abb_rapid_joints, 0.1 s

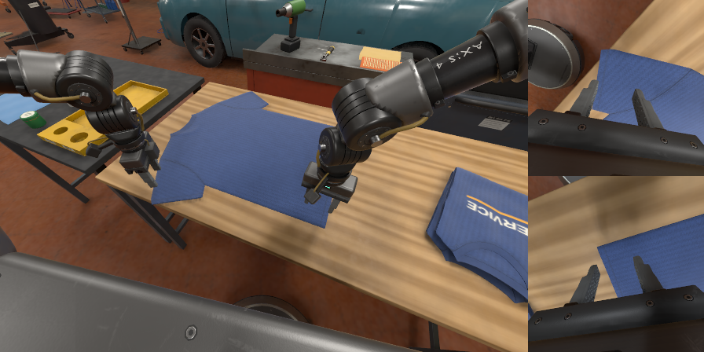R joints 122 2 -130 119 -43 12 -145, 423 -75 96, 0 0 -100, 26 97 0, 55. L joints 123 58 -132 121 -70 7 79, 423 410 96, 0 0 -100, 93 36 0, 55. Torso joints 671. Base. Head 12 52. Camera 123 15 560, 61 13 -78, 20 -98 0
T_ROB_R: MoveAbsJ [122.0,2.3,-129.7,118.9,-42.9,12.3,-144.7], vmax, fine, tool0;
T_ROB_R: g_MoveTo 54.6;
T_ROB_L: MoveAbsJ [122.6,58.1,-132.2,121.2,-69.8,7.4,79.1], vmax, fine, tool0;
T_ROB_L: g_MoveTo 55.0;
Set_torso [670.6];
Set_base [0.0,0.0,0.0];
Set_head [11.6,51.5];

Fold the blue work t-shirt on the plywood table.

T_ROB_R: MoveAbsJ [118.1,2.7,-129.6,117.8,-44.6,9.6,-140.1], vmax, fine, tool0;
T_ROB_L: MoveAbsJ [118.6,58.4,-131.2,120.6,-68.7,4.5,78.7], vmax, fine, tool0;
Set_head [11.5,51.5];
